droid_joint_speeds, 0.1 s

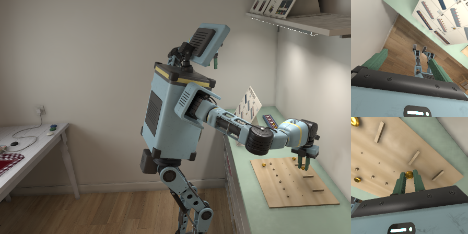R joints 74 69 -63 89 -102 83 -10, 466 -486 876, 0 0 -100, 48 -88 -1, 21. L joints 148 62 -92 107 118 -115 51, 379 336 1249, 0 1 -100, 0 -100 -1, 110. Torso joints 462. Base. Camera -416 -1429 1670, 25 89 -37, 95 -31 -10

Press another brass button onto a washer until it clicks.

[-0.01, 0.02, 0.00, 0.01, 0.01, -0.01, -0.01, 1.00, 0.01, -0.01, 0.01, 0.02, 0.01, 0.00, 0.03, 0.00, 0.000, 0.030, 0.052, 0.37]
